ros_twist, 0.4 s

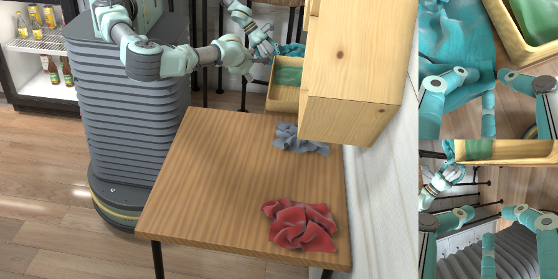R 481 -132 159, 12 77 -63, -44 -53 -73, 40, tips 0 -28 147, 24 14 147, -24 14 147. L 554 256 7, 66 -25 -71, 2 -94 35, 28, tips 0 22 147, 19 -11 147, -19 -11 147. Base. Camera 621 -1411 846, -16 77 -62, 98 21 0

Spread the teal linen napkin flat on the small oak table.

right_twist: {linear: {x: 0.000, y: 0.000, z: 0.000}, angular: {x: 0.00, y: 0.00, z: 0.00}}
right_gripper: {position: 0.041}
right_thumb: {thumb_x: 0.000, thumb_y: 0.000, thumb_z: 0.000}
right_index: {index_x: 0.000, index_y: 0.000, index_z: 0.000}
right_middle: {middle_x: 0.000, middle_y: 0.000, middle_z: 0.000}
left_twist: {linear: {x: -0.007, y: 0.009, z: -0.001}, angular: {x: 0.00, y: 0.00, z: 0.00}}
left_gripper: {position: 0.034}
left_thumb: {thumb_x: 0.000, thumb_y: 0.007, thumb_z: 0.001}
left_index: {index_x: 0.007, index_y: -0.004, index_z: 0.000}
left_middle: {middle_x: -0.008, middle_y: -0.002, middle_z: -0.001}
cmd_vel: {linear: {x: 0.000, y: 0.000}, angular: {z: 0.000}}
